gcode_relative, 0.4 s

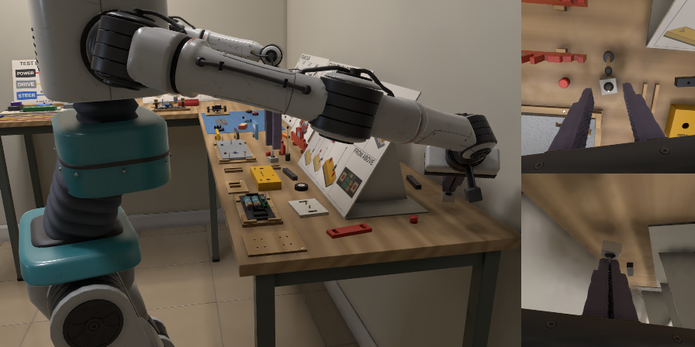R 714 -230 56, 51 61 -60, -77 64 0, 2. L 549 296 58, 0 0 -100, -6 -100 0, 42. Base. Camera -82 -941 401, 41 86 -30, 90 -43 -2

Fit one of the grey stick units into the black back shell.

T1 G91 G1 X-44.6 Y-43.4 Z44.5 A0.3 B0.0 C0.6 S0.0
